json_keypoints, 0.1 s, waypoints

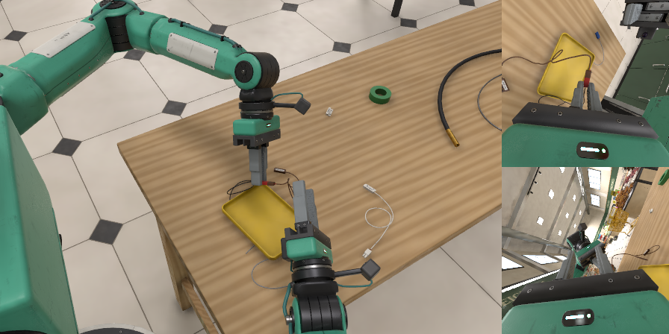R 549 -26 186, 34 89 31, 51 11 -86, 40. L 519 88 116, -21 -55 -81, -75 -44 50, 9. Camera 259 -420 789, 29 60 -75, 91 -42 1
{"right": {"points": [508.5, -132.0, 148.6, 534.0, -28.8, 211.7, 564.2, -22.3, 160.6]}, "left": {"points": [543.8, 154.7, 213.1, 508.2, 81.9, 123.4, 529.6, 94.7, 109.2]}}

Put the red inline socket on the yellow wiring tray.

{"right": {"points": [507.9, -132.2, 148.5, 533.3, -28.8, 211.4, 564.0, -22.6, 160.6]}, "left": {"points": [530.7, 108.6, 207.6, 510.4, 70.2, 95.3, 526.9, 80.4, 90.6]}}
